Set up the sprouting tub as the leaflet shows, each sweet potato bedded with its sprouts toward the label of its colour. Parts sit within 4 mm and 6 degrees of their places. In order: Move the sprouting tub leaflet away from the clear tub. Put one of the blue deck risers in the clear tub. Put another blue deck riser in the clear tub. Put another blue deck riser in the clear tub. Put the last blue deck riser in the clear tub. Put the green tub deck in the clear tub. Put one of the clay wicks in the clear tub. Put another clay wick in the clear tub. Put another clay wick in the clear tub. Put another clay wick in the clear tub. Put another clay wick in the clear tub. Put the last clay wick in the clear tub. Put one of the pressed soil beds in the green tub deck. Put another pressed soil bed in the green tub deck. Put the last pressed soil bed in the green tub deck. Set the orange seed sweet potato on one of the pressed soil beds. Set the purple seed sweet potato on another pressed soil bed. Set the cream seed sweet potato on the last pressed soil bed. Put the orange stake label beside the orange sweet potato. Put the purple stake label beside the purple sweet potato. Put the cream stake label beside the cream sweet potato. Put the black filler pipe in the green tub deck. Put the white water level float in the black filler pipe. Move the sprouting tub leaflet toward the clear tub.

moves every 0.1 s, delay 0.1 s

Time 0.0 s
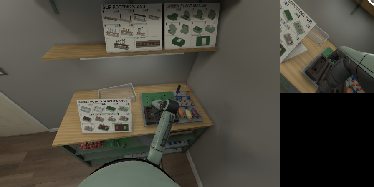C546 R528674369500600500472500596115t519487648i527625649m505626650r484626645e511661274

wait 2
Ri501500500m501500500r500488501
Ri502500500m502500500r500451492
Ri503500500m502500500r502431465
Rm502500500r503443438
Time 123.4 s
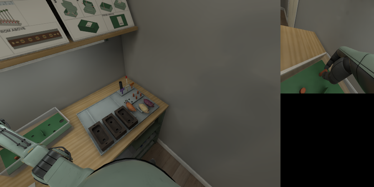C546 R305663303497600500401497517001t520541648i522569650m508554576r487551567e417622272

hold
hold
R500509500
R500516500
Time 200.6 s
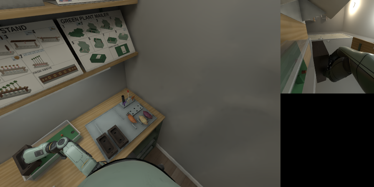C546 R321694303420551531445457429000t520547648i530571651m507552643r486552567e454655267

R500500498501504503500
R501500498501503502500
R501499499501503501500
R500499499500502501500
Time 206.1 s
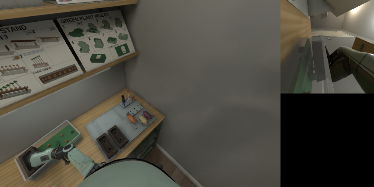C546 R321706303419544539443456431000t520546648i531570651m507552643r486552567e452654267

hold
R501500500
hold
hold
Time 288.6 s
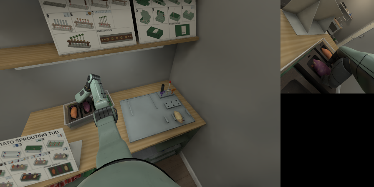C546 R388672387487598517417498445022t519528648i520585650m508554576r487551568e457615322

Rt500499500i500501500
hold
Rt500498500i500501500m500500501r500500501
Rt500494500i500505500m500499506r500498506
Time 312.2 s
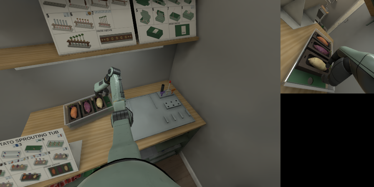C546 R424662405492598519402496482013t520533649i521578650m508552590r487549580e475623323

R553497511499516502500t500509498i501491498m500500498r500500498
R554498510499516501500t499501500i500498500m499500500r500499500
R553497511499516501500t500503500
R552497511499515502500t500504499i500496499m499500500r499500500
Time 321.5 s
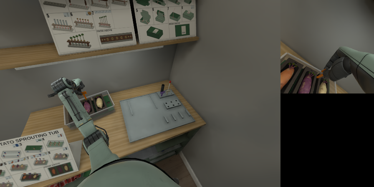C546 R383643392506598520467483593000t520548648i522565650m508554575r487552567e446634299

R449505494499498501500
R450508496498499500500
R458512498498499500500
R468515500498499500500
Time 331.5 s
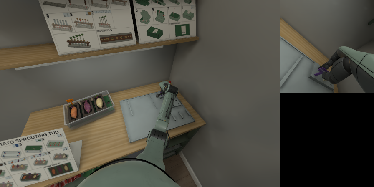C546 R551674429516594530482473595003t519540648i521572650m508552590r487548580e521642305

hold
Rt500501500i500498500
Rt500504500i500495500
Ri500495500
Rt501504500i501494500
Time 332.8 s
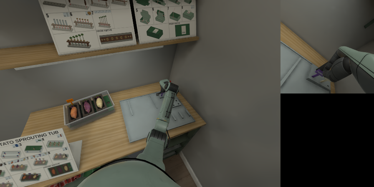C546 R549666426516594530482473595000t519546648i523558649m508553587r487549577e521643304

R457483478498498499500t501511497i500496498m500500496r500500497
R451489477t501507499i500499500m500500496r500500497
R450491478498498500500i500498499m500500499r500501499
R450492479t501506499i500499500m500500502r500501501
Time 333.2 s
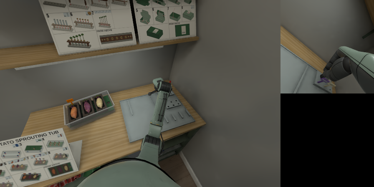C546 R532657417517594529480474594000t518546649i523560650m508553582r487549573e513649298

R449493481498498500500t501503499i500502500m500500504r500500503
R448493484498498500500m500500505r500499504
R447494485498498500500m500500505r500499504
R446494486498498500500r500500503
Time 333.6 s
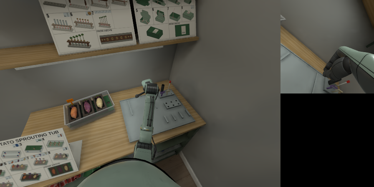C546 R510654408516595528477476594000t518546649i523561650m508552585r487549576e503653294

R447494488498498500500m500500502r500500502
R447493489498498500500
R447494490t501503499
R447494492499499500500
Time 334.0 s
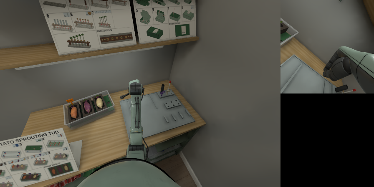C546 R487651402516595527475478594000t518546649i523561650m508552589r487548579e494655292

R446494492498498499500
R446494493498498499500
R447495494499498500500
R446495496499498500500
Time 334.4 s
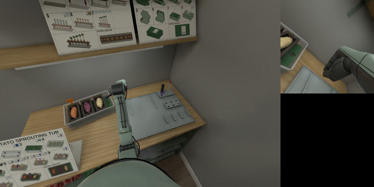C546 R463648399517595525473480594000t518546649i523561650m508552589r487548579e483653293

R446495496499498500500
R446496497499498500500
R446496499499498500500
R446496500499498500500
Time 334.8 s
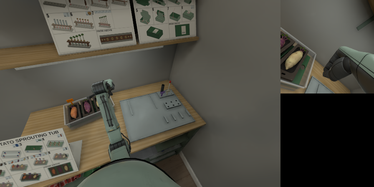C546 R439646397517596524470482594000t518546649i523561650m508552589r487548579e471649295

R447497501499498500500
R447497503
R446497505500498500500i500503501
R447497507
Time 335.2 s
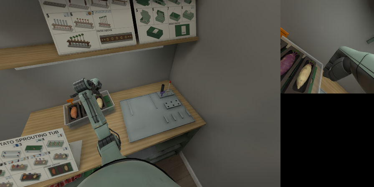C546 R415645397517596522468484593000t518546649i523561650m508552589r487548579e459642298

R447498508501498500500t501504499i501501500
R448501510501498501500t501505498i501497499m500500498r500500498
R452506512501498501500t500504499i500498499m500500496r500500497
R462512511500498501500t500502499i499501500m500500497
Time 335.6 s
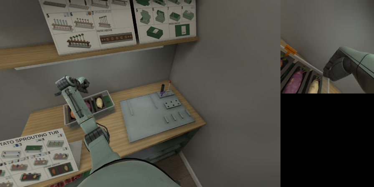C546 R391644401517596523466484593000t519547649i524561650m508552588r487548578e446631302

R474516508498499500500m500500499r500501500
R487516505t501503499i500502500m500500501r500500501
R497512503500499501500r500500501
R501508501
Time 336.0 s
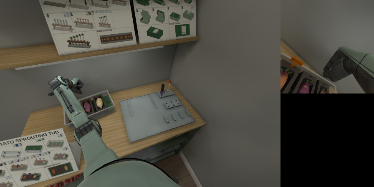C546 R378651404518596521464487592000t518546649i523560650m508552586r487549577e439622304

R501504500
R501502500
hold
hold
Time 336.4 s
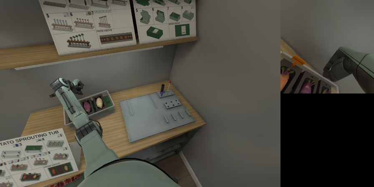C546 R378653404517596521464486592000t518546649i524560650m508552586r487549577e440623304

Rr500500499
hold
hold
hold
hold
Ri500503500
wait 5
Rt500503498
hold
hold
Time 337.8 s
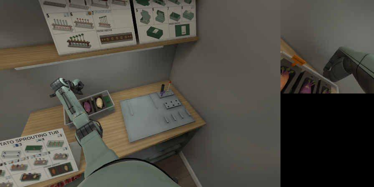C546 R378653404517596521464486592000t518546648i524560650m508552586r487549576e440623304

R502500500t501504499i501502500m500500498r500501499
R511500501t500503499i500503500m500500499
R522500503500501500500t501497500i500510502m500500501r500500501
R535500505t500492500i499516502m500500504r500499504
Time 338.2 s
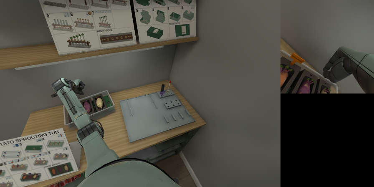C546 R382653404517596521464486592000t518545648i524560650m508552585r487549576e441624304

R544500506501501501500t500491500i499517501m500500504
R550501507501502501500t500494500i498509499
R552501507501502500500i498503499
R552501507501502500500t501501501i499499500
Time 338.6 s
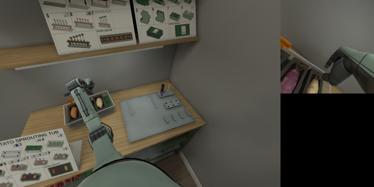C546 R401653407516596522466484593008t518537648i522576651m508552589r487548579e451633303

R552501507i499499500
R553501507500502500500
R553500507501502500500t500501500
R553501507501502500500t500501500
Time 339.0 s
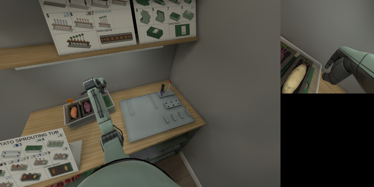C546 R425654411516596523468483593007t519538649i521575651m508552590r487548579e464641302

R553501507501502500500
R553501507501502500500
R553500507501502500500t500501500
R553500507501502500500
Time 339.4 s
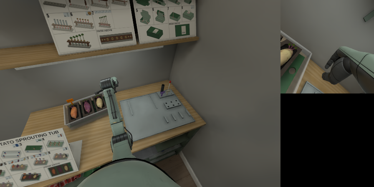C546 R448654414516596525471481594006t519539649i521575651m508552590r487548579e475646302

R553501507501502500500
R553501507
R553500507501502500500
R552500507
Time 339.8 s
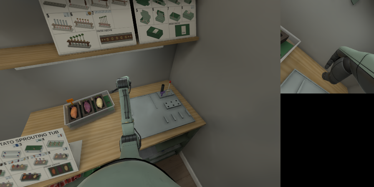C546 R472654417516595526473479594005t519539649i521575651m508552590r487548579e486648302

R553501507501502500500
R553501507501502501500
R553501506501502501500
R553501507501502500500
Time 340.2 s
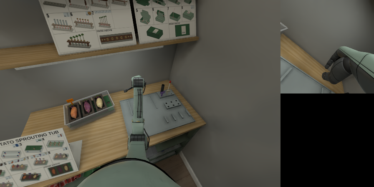C546 R496654421515595527476477594005t519539649i521575651m508552590r487548579e496648303

R553502507501502500500
R553502507501502500500
R553503506502502500500
R552504506
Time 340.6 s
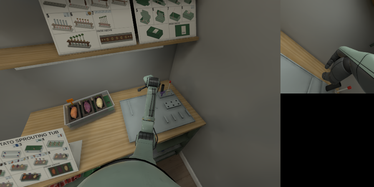C546 R519655424516595528479476595005t519539649i521575651m508552590r487548579e507646304

R552506506501502500500
R550510507501502500500
R546515506502501500500
R536519504
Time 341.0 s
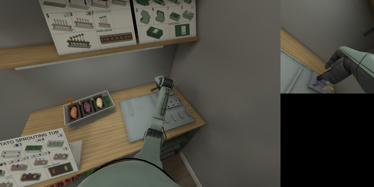C546 R542659427516594529481474595005t519539649i521575651m508552590r487548579e517642306

R524520503501501500500
R511517502
R502513500
R499508499
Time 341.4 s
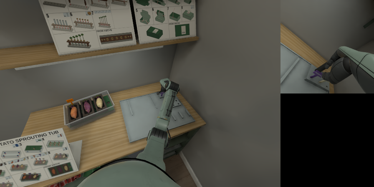C546 R551667428516594529482473595005t519539649i521575651m508552590r487548579e522641306

R499504500
hold
hold
hold
hold
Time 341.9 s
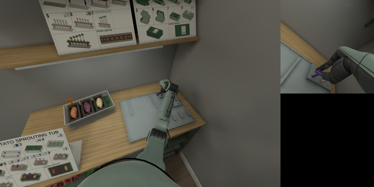C546 R551669428516594530482473595005t519539649i521575651m508552590r487548579e522641305

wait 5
R500507500
R500514501
R499515501
R499511500
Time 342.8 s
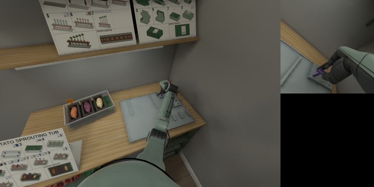C546 R551672429516594530482473595005t519539649i521575651m508552590r487548579e522642305

R500506499
hold
R500500500
Rt500501500i500498500
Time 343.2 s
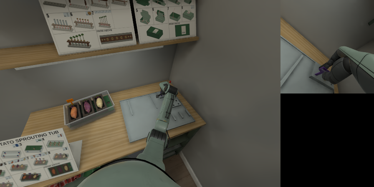C546 R551675429516594530482473595005t519539649i521575651m508552590r487548579e521642305

Rt500505500i500495500
Ri500495500
Rt500505500i501494500
Rt500504500i501494500
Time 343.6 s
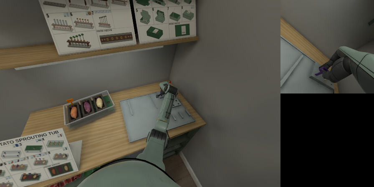C546 R551675429516594530482473595000t519544649i521570651m508552590r487548579e521642305

Rt500504500i501494500
Rt500505500i500495499
R500498500t500501499
R500497499t501505498i501494498m500500498r500500499
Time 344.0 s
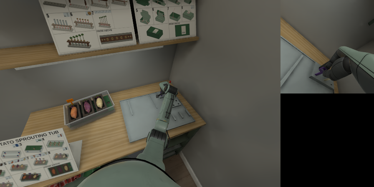C546 R551675429516594530482473595000t519546649i522565651m508552590r487548579e521642305

R500494499t501510496i501491497m500500496r500500496
R501491498t501512496i501490496
R501487498m500500496r500500496
R500488498t501511496i501493497m500500496r500500497
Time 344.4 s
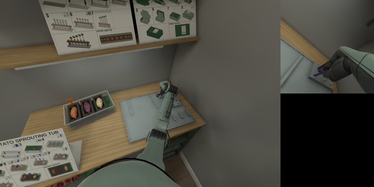C546 R551672428516594530482473595000t519545649i522562650m508552586r487548576e521642305

R500489499m500500496r500500497
R501489499m500500496r500501497
R501490499
R501491499t502512497i501494498m500500496r500501497
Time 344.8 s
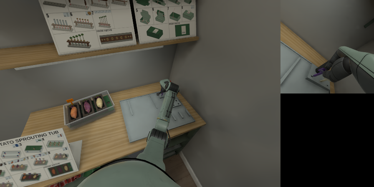C546 R552667428516594530482473595000t519545649i523561650m508553580r487549572e522642305

R500494499
Rm500501497r500501497
hold
hold
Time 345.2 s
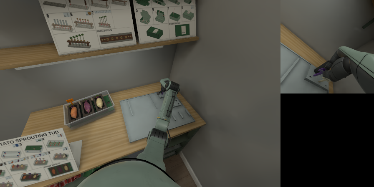C546 R552665427516594530482473595000t519545649i523561650m508553576r487550568e522641305

R489498498t502512496r500501499
R477496496
R465495494499499500500
R457494492
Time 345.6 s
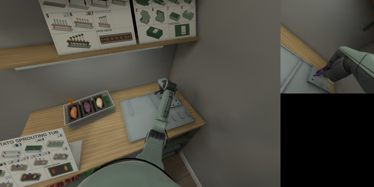C546 R545664426516594530482473595000t519545649i523561650m508554576r487551567e519643304

R451492491499499500500
R448492490
R448492491499499500500
R448492491499498499500
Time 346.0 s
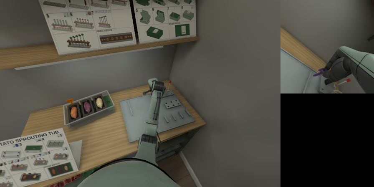C546 R523661422516594529480474595000t519545649i523561650m508554576r487551567e510648301

R447492491
R447492492
R448492492499498500500
R448492492
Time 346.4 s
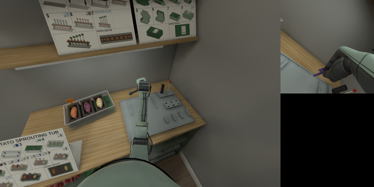C546 R500657418516594529478475594000t519545649i523561650m508554576r487551567e500650298

R447492492
R447492492500498500500
R447492493
R448492493499499500500
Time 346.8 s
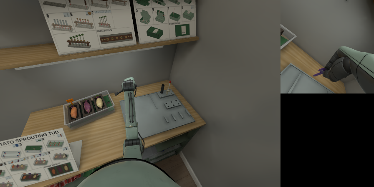C546 R476654414516594529476475594000t519545649i523561650m508554576r487551567e490651298

R448492494499498500500
R447493494
R447493494500499500500t503513496i501495498
R447492493500498499500
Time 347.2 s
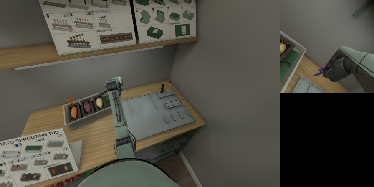C546 R452650411516595528474476594000t519545649i523561650m508554576r487551567e480649298

R448492494
R447492495499499500500
R447493495499499500500
R447493495499498500500
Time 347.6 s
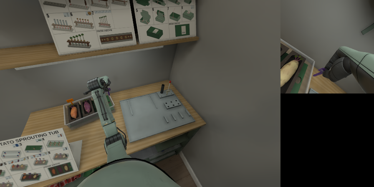C546 R429647408516595528472477593000t519545649i523561650m508554576r487551567e468644300

R447494495
R448495495499499500500
R449498497499498499500
R450500498499498499500
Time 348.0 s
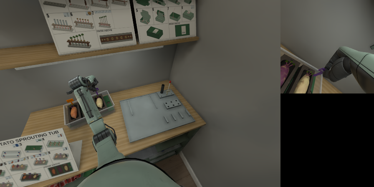C546 R405645406517595526470480593000t519545649i523561650m508554576r487551567e455637302

R450503499498499500500
R451506499497499500500
R459510499495499500500
R471513499494499499500
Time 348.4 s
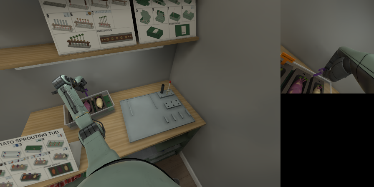C546 R384647405518596522468484594000t520545649i523561650m508554576r487551567e442625304

R485512500496499500500
R496510500
R501508500
R501505500
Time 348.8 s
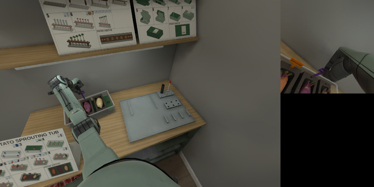C546 R378652405519597517468489594000t520545649i523561650m508554576r487551567e438618306

hold
hold
hold
hold
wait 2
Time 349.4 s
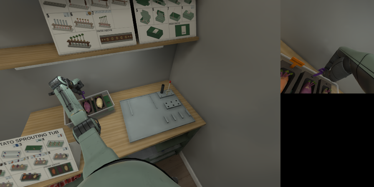C546 R378653405518597518468489594000t520545649i523561650m508554576r487551567e438619306

hold
hold
R500500500500500499500
hold
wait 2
